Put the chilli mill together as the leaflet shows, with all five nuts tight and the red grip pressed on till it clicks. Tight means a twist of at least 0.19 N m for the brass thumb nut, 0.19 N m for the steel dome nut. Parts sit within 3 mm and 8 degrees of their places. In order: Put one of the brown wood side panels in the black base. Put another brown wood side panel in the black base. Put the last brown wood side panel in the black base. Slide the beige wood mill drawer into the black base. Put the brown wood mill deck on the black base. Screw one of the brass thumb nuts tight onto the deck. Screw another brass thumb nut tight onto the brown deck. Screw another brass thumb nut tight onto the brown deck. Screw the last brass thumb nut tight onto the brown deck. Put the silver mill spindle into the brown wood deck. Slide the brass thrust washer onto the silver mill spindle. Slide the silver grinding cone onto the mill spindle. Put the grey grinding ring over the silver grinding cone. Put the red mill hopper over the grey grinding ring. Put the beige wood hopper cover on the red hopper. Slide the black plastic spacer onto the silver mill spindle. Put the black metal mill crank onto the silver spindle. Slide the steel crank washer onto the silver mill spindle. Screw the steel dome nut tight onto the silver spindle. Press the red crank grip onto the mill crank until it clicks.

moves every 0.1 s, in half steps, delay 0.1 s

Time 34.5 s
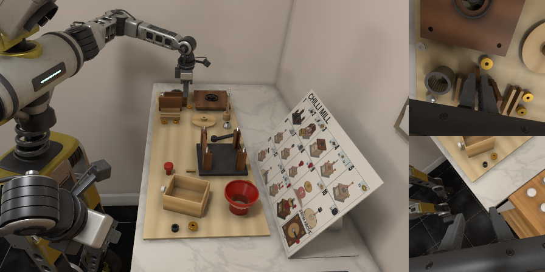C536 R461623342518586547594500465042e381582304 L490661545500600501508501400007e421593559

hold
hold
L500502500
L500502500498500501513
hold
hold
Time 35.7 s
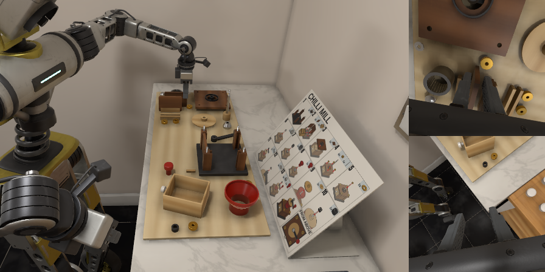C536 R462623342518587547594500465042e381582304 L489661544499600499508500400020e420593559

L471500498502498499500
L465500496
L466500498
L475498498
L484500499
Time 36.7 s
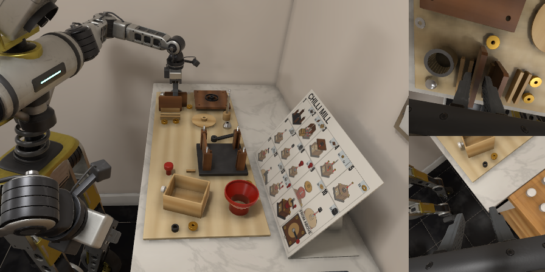C536 R461623342518587547594500465042e381582304 L479661544500600500508500400020e409596559

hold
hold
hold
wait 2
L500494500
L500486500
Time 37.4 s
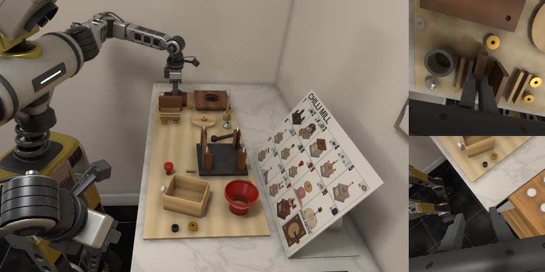C536 R461623342518587547594500465042e381582304 L479661544500600500508500400007e409596559

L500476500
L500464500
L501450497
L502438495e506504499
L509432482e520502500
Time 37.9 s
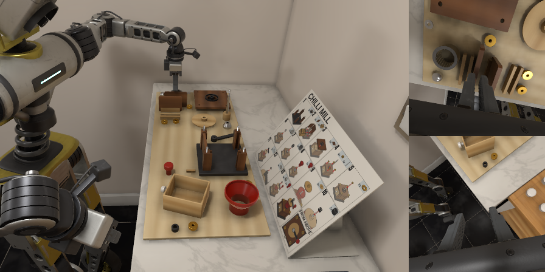C536 R461623342518587547594500465042e381582304 L479651543500600500508500400001e409596559

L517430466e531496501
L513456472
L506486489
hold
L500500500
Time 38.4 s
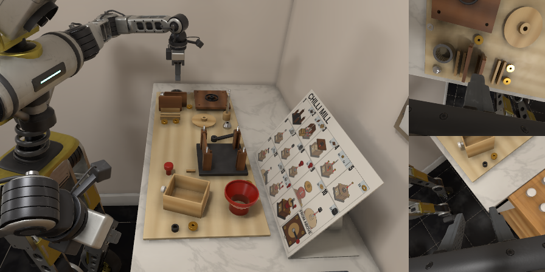C536 R462623342518587547594500465042e381582304 L482639538500600501508501400000e414596559

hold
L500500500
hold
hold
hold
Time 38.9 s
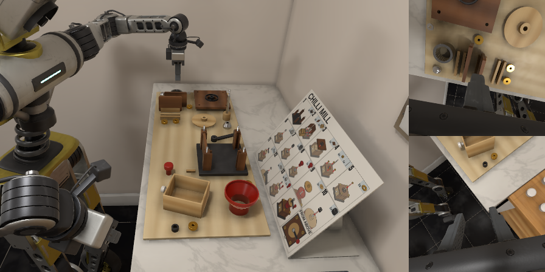C536 R461623342518587547594500465042e381582304 L482639538500600500508500400000e414596559

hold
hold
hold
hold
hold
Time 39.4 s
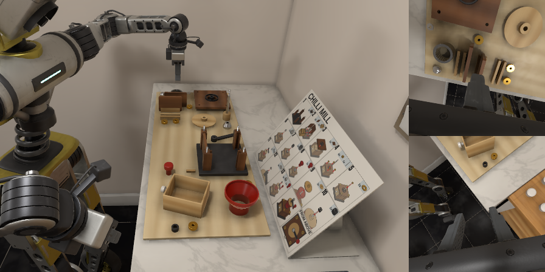C536 R461623342518586547594500465042e381582304 L482639538500600500508500400000e414596559

L496510506500500500532
L493522514
L490532520500502500500
L490538520
L491534515
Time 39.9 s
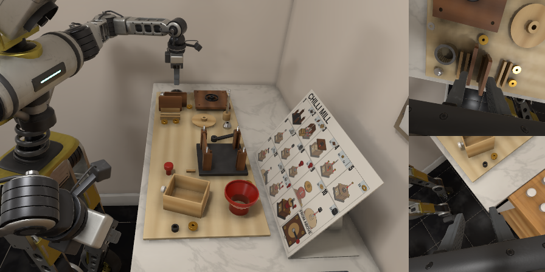C536 R461623342518586547594500465042e381582304 L480644541500600500508500400032e411596559

L494524511
L498514505
hold
L500500500
hold
L500500500
L500506500
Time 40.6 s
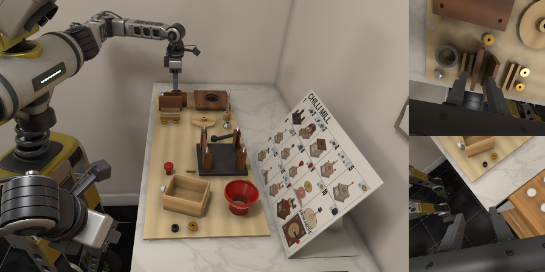C536 R461623342518586547594500465042e381582304 L479649543500600500508500400032e409596559

L500516500
L500530500498500501500e502506499
L500540500
L500540500
L498536501
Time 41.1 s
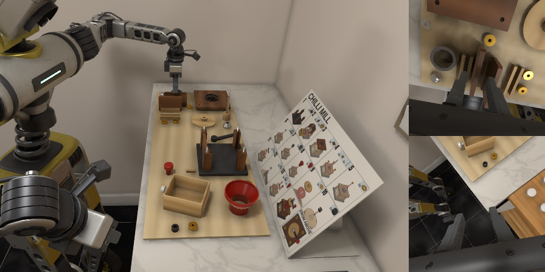C536 R461623342518587547594500465042e381582304 L479655543500600499508500400032e409597559

L500524500
L500512500
L500504500
hold
hold
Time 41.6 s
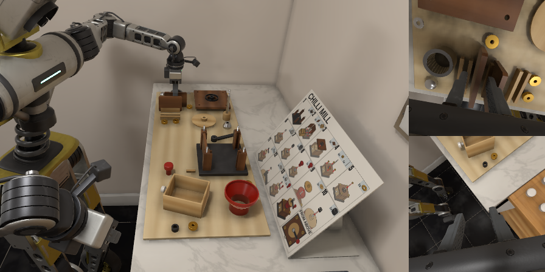C536 R462623342518587547594500465042e381582304 L479661543500600500507500400032e409596559

L500500500500500500468
hold
hold
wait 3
L500494500
L500486500
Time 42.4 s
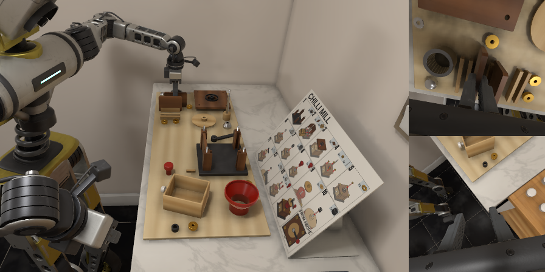C536 R461623342518587547594500465042e381582304 L479661543500600500508500400007e409596559

L500476500
L500464500
L500450500e497508499
L502436499500502500500
L505426491500504500500
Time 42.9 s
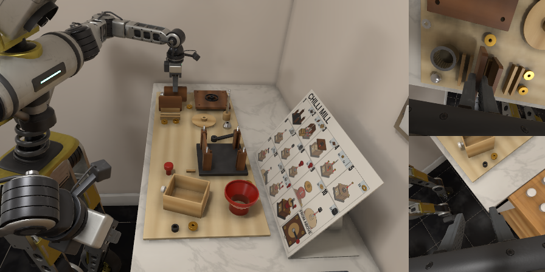C536 R461623342518587547594500465042e381582304 L479653544500600500508500400007e409597559

L513424481500510500500
L528432461500520500500
L543444440500532500500
L559462418501542502500
L568476405500550500500
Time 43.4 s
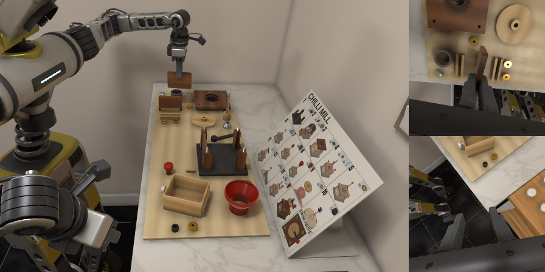C536 R461623342518587547594500465042e381582304 L485634535501600500492500400007e418593559

L572484398500554500500
L571484397498554501500
L573484396497554499500e603458450
L574484398499554498500e597456442
L574484398499554498500
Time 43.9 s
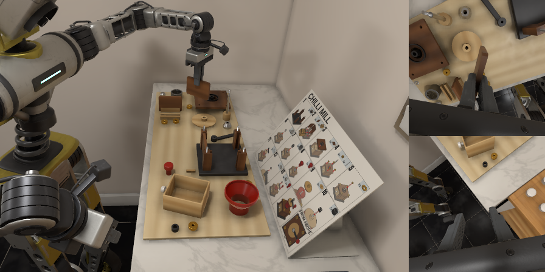C536 R462623342518587547594500465042e381582304 L504628507499600500445499417007e447582550

L571486397499554498500
L572488398499552498500
L574492398499552498500
L574498398499554498500
L570504404499552498500
